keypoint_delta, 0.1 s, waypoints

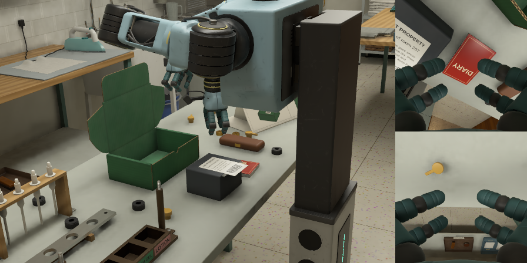R -89 527 1774, 0 100 0, -47 -1 -88, 33, tips 19 -24 109, 19 25 110, -19 25 109, -19 -24 110. L 34 536 1366, 1 100 0, -13 0 99, 33, tips 19 25 109, 19 -25 109, -19 -25 109, -19 25 109. Base. Camera 662, -1 36 93, 100 4 0

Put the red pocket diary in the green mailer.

R500500500497501496501501504t500500500i500500500m500501500r500500500 L545520523530499491475500508t500501499i500500500m500500499r500499499 B501500500
